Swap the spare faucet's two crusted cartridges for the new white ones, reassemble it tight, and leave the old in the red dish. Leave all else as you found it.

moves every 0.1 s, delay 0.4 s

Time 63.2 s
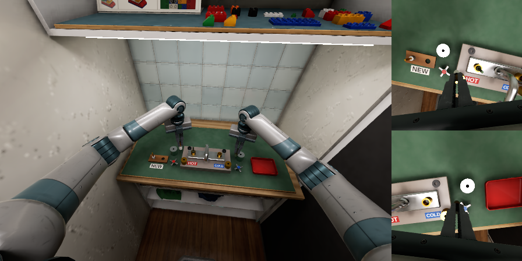C545 R568673379500600500588500452006e607613303 L486659388500600500597500525006e423603331

R542515488500520499500e515504484 L565481497500502500500
R524510492500513499500e507503491 L562499497
R512504496e502502497 L557519497501502499500
Re498500501 L549538497501502499500
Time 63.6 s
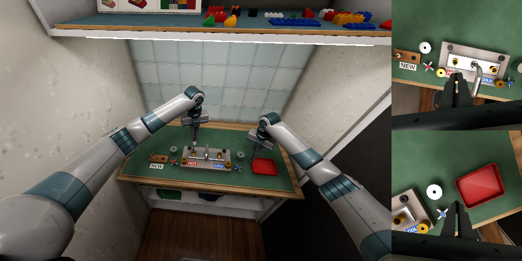C545 R589679374500600500570500429006e618615293 L507649388500600500597500523006e440597336

L542549498501502499500
L533554498501502499500
L525551498
L515539498
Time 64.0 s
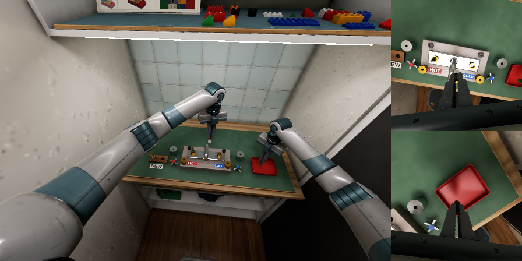C545 R596682372500600500562500422006e620616290 L526652387500600499598501521006e459595336

L506525499501501500500
L501512499
hold
hold
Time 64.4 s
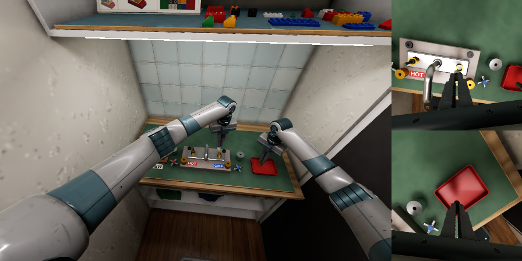C545 R596682372500600500562500421006e620616290 L536668387500600500598500520006e471598331

hold
hold
hold
hold
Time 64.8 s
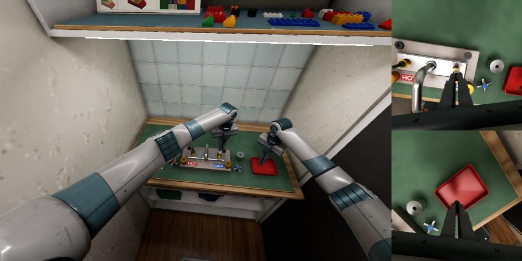C545 R596682372500600500562500422006e620616290 L537673387500600500598500519006e473599330

L497498498
hold
hold
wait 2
R500508496 L498501499
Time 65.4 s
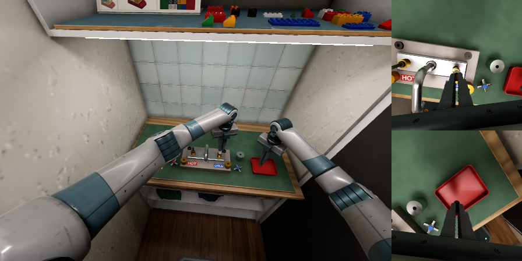C545 R596682372500600500562500422006e620616290 L537672387500600500598500519006e472599330

R501517494 L498504499
R501521494 L498507498
R500517496 L498507498
R499512498 L499505498
R499508499
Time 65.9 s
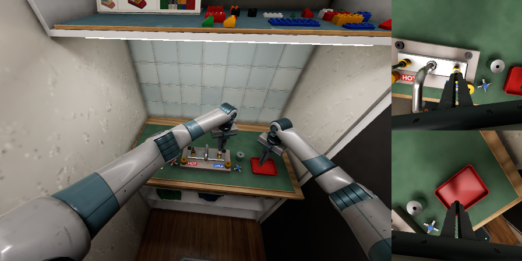C545 R596683372500600500562500422006e620617289 L537673387500600500598500519006e472599330

R499505499
R499508500500500500522
hold
hold
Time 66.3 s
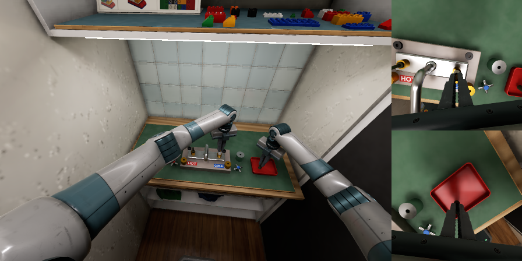C545 R596689371500600500562500422006e619619288 L536675387500600500598500519006e473600330

hold
hold
hold
hold
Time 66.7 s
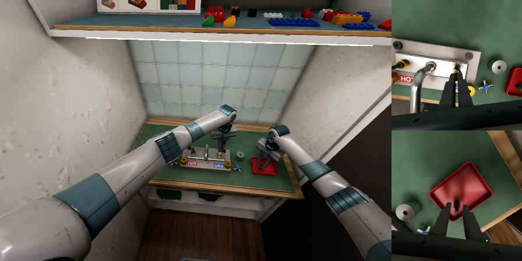C545 R596692371500600500562500422028e618620289 L537675387500600500598500519006e473600330

hold
R498498499
hold
hold
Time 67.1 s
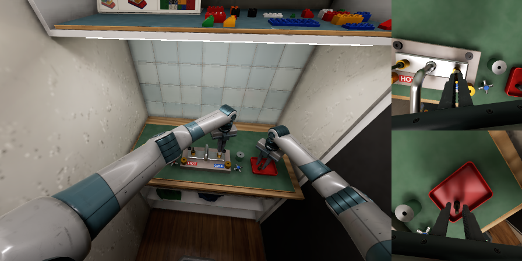C545 R596692371500600500562500422028e618620289 L537675387500600500598500519006e473600330

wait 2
L498504498
L498508498
L498512498
L499513498
L499515498
L499516498
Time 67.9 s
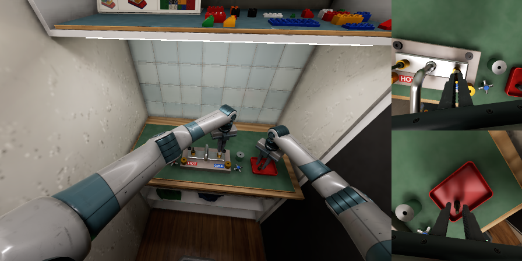C545 R596692371500600500562500422028e618620289 L537676387500600500598500519006e473600330

L498516498
L498515498
L498513498
L498512498
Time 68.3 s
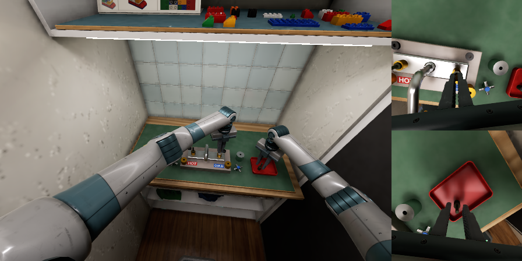C545 R596692371500600500562500422028e618620289 L537678387500600500598500519006e475601329

L498505498
L498499498
L498497498
hold
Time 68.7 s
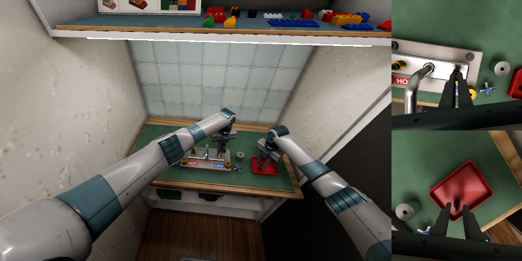C544 R596691372500600500562500422028e618620290 L537680388500600500598500519006e476601330

hold
hold
hold
hold
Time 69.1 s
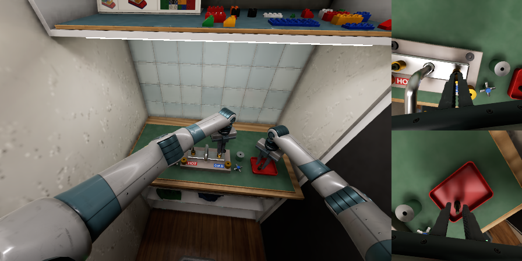C545 R596692371500600500562500422028e618620288 L536679387500600500598500519006e474601328

L499497498500500500522
hold
hold
hold
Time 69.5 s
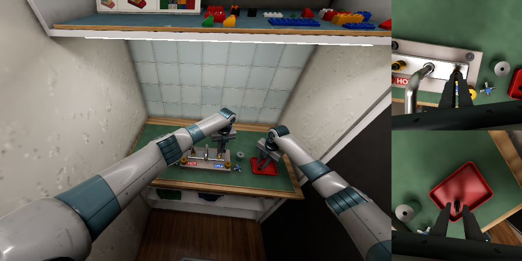C545 R596692371500600500562500422028e618620288 L536679387500600500598500519006e474601328

R499496499 L498496499
R499489499 L498490499e500493504
R499478499e506491505 L498480499
R499467499 L498469498
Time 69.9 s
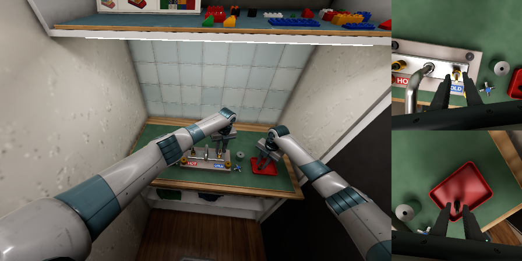C545 R596692371500600500562500422028e618620288 L537679387500600500598500519028e474601329

R491461501500499500500 L494459498500497500500
R479459503500496500500 L485451498500492500500
R464462506500492500500 L469451499500486500500
R450467508500489500500 L452457500499481499500
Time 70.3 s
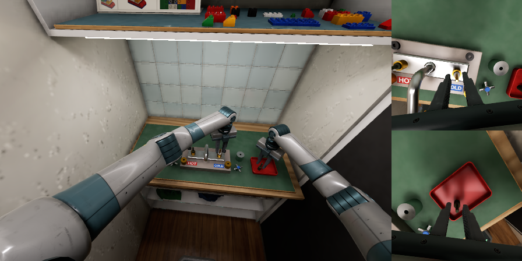C545 R596688371500600500562500421028e620618289 L536675387500600500598500519028e472599330

R441471511500488500500 L438471501499478500500e444504508
R436474512500487500500 L429485501499476500500
R435475512500487500500 L426497501499475500500
R436476511500486500500 L425506501499475500500
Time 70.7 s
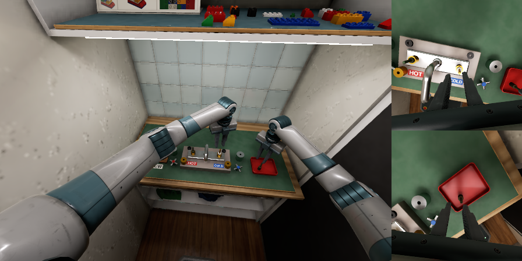C545 R589675372500600500566500425028e617615294 L531660387500600501596500528028e461598334

R436476511500486500500 L426513500500476500500
R436476511500486500500e458485532 L426518501500476500500
R435476512500487500500 L427521501500476500500
R435476512500487500500e458477532 L427522501500476501500
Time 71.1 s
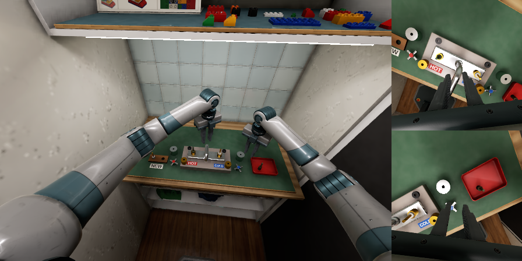C545 R569667376500600500576500435028e607613303 L509656388500600500585500553028e441602334

R435478511500487500500e458473532 L428523501500476501500e454512482
R436481511500486500500e456474529 L428523501500475500500e455510482
R435484512500486500500e450477526 L429524501500475500500e457508481
R434489512500486501500e444480522 L429524501500476500500
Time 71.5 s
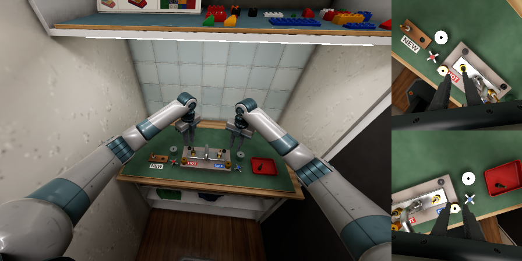C545 R549660381500600500585500448028e594608313 L486662389501600500567499574028e423609328

R433495512500487501500e441482518 L429524501500476500500
R434502512501487501500 L429524501500476500500
R439514511501487500500 L437524501500477501500
R447529509501486500500 L450523500500479501500
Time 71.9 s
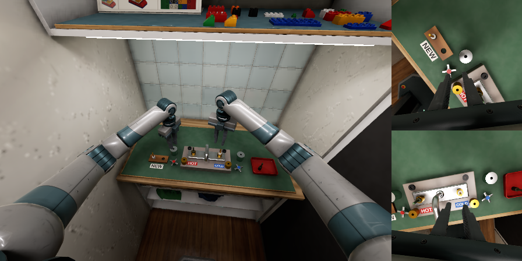C545 R525654385501600500593499463028e579601321 L460671389500600500541500591028e408612321

R460538506501487500500 L467518499500484501500
R475539504501488501500 L483510499
R488530501501491501500
R497518500 L499500499
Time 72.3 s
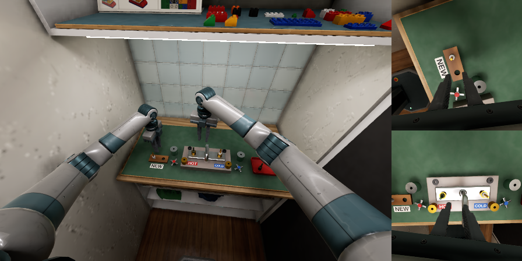C545 R505657390501600499598499478028e560596325 L439679390500600500516500599028e399614315

hold
hold
hold
R500499498
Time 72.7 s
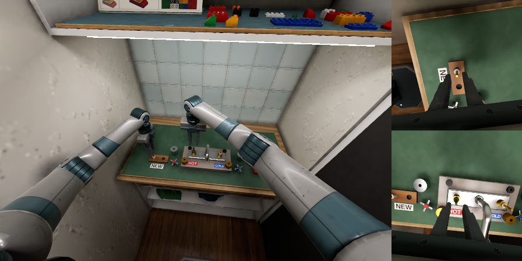C545 R498668391500600500599500488028e552598324 L435682390500600500508500600028e398615313

hold
hold
R502499498 L502498499
R503499498 L504498499
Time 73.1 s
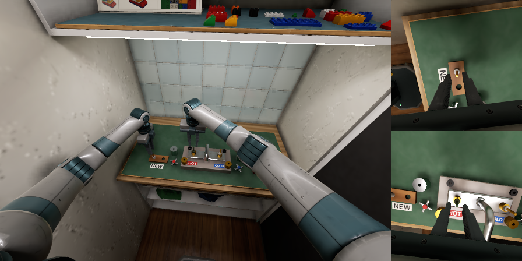C545 R498669391500600500599500489028e551598324 L434682390500600500508500600028e397615313

hold
hold
hold
hold
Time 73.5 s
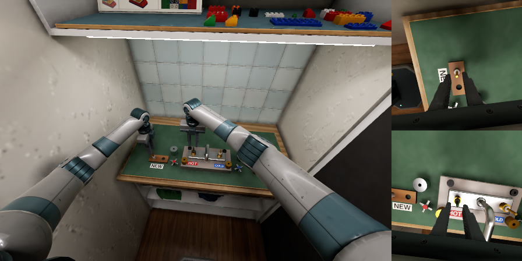C545 R498669391500600500599500489028e551599324 L435682390500600500508500600028e397615313

R501510498 L501511498
R501521498 L501522498
R501526498 L501526498
R501522498 L501522499
R501515498 L501515499
